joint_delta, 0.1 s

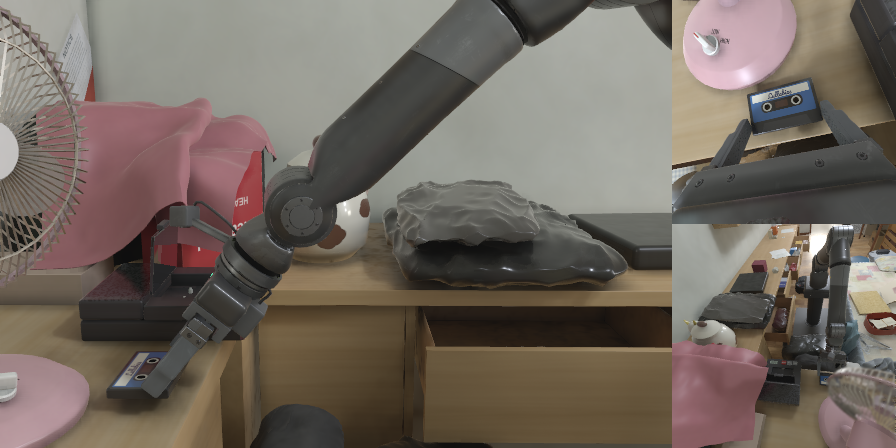R joints -7 51 -4 83 -4 7 10, 857 49 38, 64 0 -77, 0 -100 0, 99. Camera 665 712 329, 2 -98 -21, -100 -2 0

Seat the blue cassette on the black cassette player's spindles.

R519459521496498570484495
